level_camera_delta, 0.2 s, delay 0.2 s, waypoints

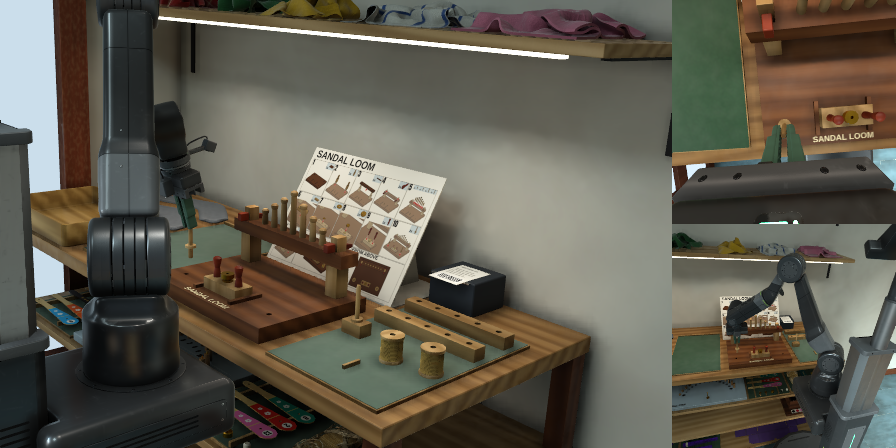R -290 475 1702, 20 96 17, 67 -1 -74, 7. Base. Camera 626, 1 26 96, 100 -5 0

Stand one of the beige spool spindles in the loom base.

R490532506501500501493
